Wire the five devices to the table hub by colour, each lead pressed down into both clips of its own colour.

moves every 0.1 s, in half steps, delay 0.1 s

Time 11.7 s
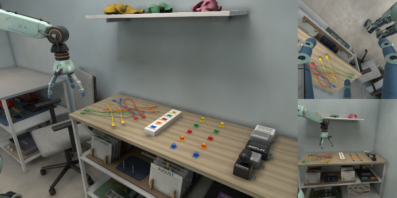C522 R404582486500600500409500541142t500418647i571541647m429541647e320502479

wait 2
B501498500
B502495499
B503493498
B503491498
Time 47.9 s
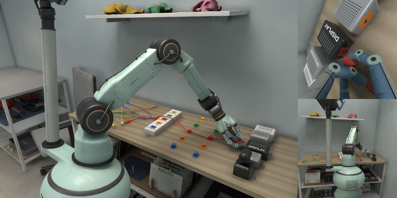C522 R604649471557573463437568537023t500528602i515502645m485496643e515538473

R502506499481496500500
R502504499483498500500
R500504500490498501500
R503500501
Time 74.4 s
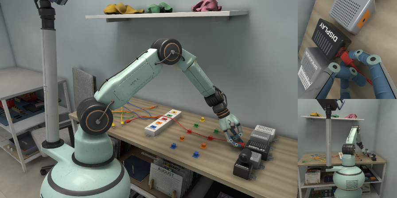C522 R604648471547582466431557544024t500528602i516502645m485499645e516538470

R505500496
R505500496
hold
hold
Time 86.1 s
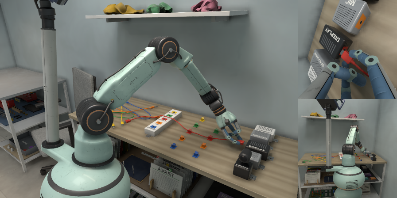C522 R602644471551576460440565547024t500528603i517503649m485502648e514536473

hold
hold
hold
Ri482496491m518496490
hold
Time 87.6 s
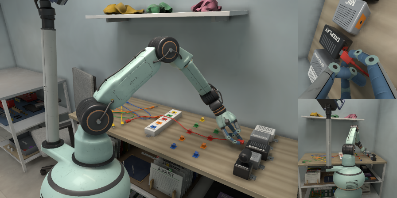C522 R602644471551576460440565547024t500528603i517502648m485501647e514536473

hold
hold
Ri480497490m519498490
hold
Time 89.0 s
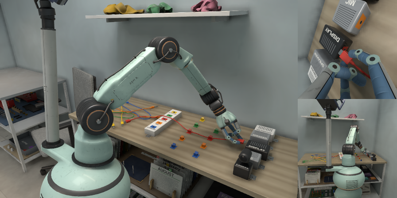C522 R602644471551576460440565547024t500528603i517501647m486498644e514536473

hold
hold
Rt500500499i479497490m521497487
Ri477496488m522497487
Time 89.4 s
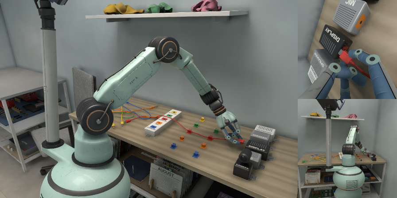C522 R602644471551576460440565547024t500528602i517501647m486498644e514536473

hold
Rt500500501
hold
hold
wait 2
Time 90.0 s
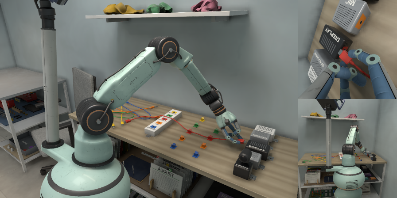C522 R602644471551576460440565547024t500528603i517500646m486498644e514536473

hold
hold
R497508503502496512500
R493516509506494523500
R491520512507492527500
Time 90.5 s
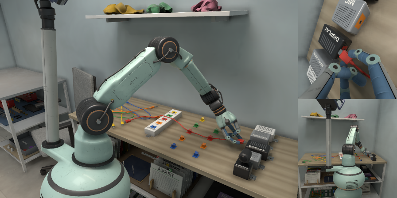C522 R602645472549578461437562547024t500528603i517500646m486498644e514536472

R491518512509492525500
R496512506505496515500
R498504501
hold
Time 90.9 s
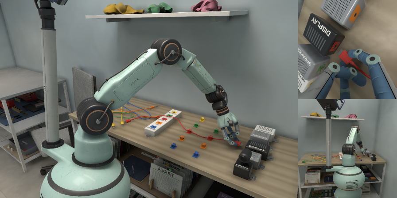C522 R600649474537587467426549546024t500528603i517500646m486498644e516538471

hold
Rt500500499i487502498m514502496
Ri477497488m522498487
Ri477496487
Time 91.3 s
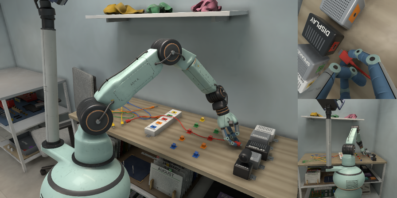C522 R600649474536587467426548546024t500528602i518501647m486498644e516538471

Ri477494487
Ri478496488
Rt500500501m522499488
hold
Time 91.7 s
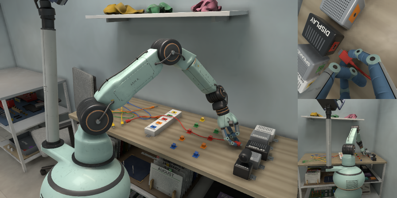C522 R600649474536587467426548546024t500528602i517500646m486497643e516538471

hold
hold
Ri478497490m522498487
Rt500500499i477496488
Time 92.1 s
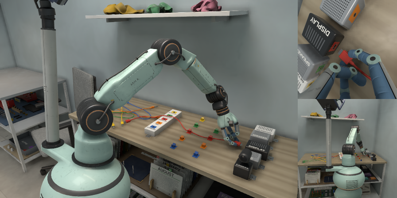C522 R600649474536587467426548546024t500528603i517500646m486497643e516538471

hold
hold
hold
Rt500500501
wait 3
R505500496494496502500
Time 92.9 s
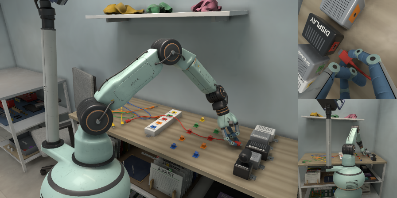C522 R600649474536587467426548546024t500528603i517500646m486497643e516538471

R511500494488494502500
R513500493490498501500
R511500494
R508500493
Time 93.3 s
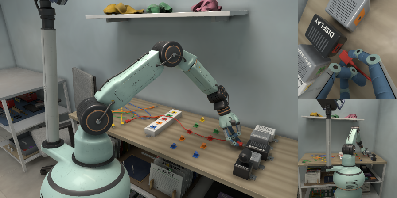C522 R602649473536586463424550542024t500528603i517500646m486496643e517540472

R508500493
R508500493
R509500495
hold
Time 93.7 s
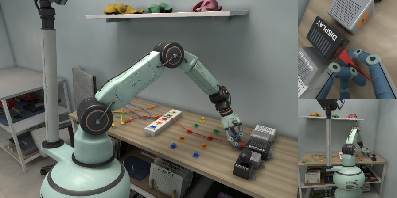C522 R604649471536586463424550542024t500528603i517500646m486497643e518541471

R503500497
hold
hold
R503500497496500501500
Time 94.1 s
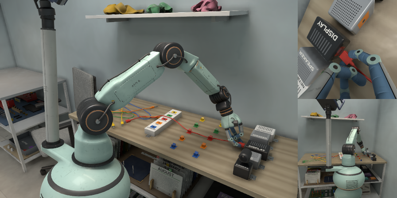C522 R604649471536586463424550542024t500528603i517501646m486497643e518541471

R503502497491500505500
R503502497492500507500
R505502496495500504500
R504502494503500497500
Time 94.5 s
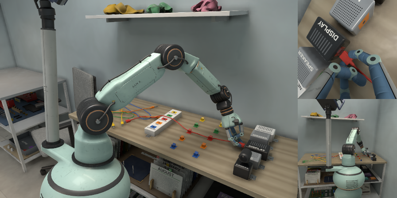C522 R604649471533585459422549539024t500528603i516501646m486497643e519543472

R504500494510500492500
R504500492512500492500
R504500492510500492500
R506500494501500497500
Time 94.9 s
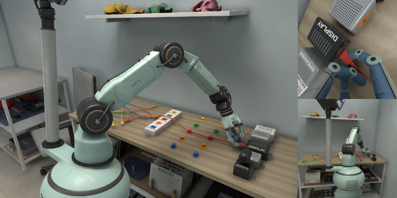C522 R604649471537586464425550542024t500528603i516502646m485498643e518541471

R506502494495500504500
R508502493493500505500
hold
R507502491
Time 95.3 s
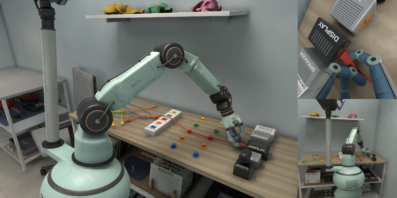C522 R605649471536585462424550541024t500528603i516503646m485499643e519541471

R509502488502500499500
R511502488
hold
hold
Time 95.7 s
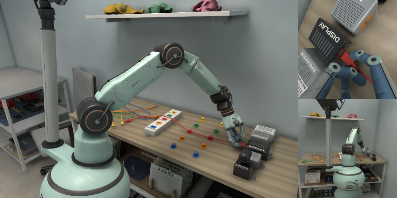C522 R605649470536586463424550541024t500528603i515505646m485501644e519541470

hold
R509502490501500497500
R509502490504500494500
R507502491508500493500
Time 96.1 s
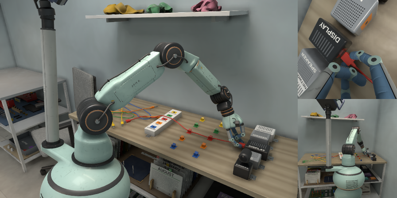C522 R605649470537586464424550542024t500528603i515506646m485501644e519541470

R507502491510500492500
R507502491507500495500
R507502491503502497500
R510504492498502501500
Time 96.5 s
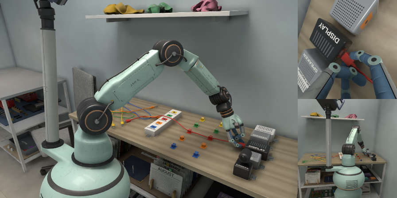C522 R605648470540586469426551544024t500528603i515505645m485501644e518539469

R510502492495500504500
hold
R510504492498500501500
hold
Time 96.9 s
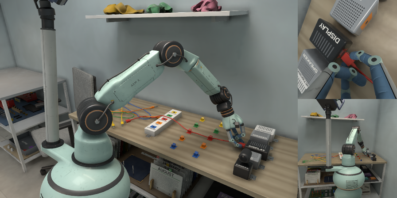C522 R605648470539586467426551544024t500528603i515506645m485501644e518540469

hold
hold
R507504491496500501500
R507504491493500505500
hold
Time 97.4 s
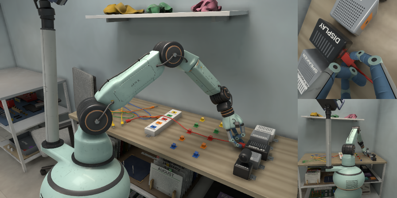C522 R605648470538586466425551543024t500528603i515506645m485501644e519540469

R509502490
R509502488505500496500
R509502488511500490500
hold
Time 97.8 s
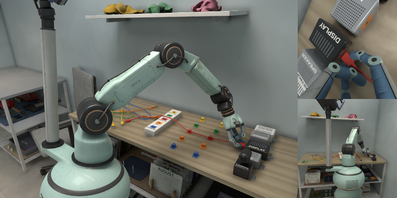C522 R605649470538586465425550543024t500528603i515506645m485501644e519541469

hold
R512504492495500504500
R511504490490500508500
R509504490
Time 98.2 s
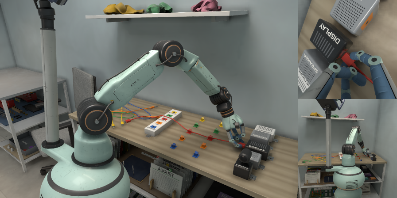C522 R606648470539586467426551544024t500528603i515506645m485502644e518540469

R509504488500500500500
R509502490503500497500
R509502490503502497500
hold
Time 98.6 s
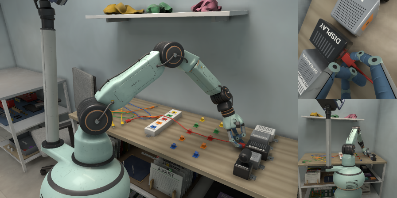C522 R606648470538586466425550543025t500528603i515507645m484502644e519540469

R509504490
hold
hold
R509504490503500497500
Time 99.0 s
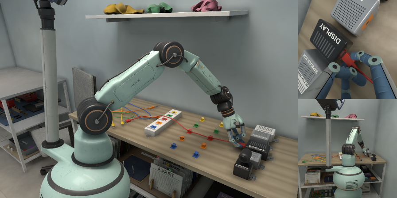C522 R606648470538586466425550544024t500528603i515507645m484502644e519540469

R509504490504500494500
R511504490
R511506490500500500500
R511506490495500504500
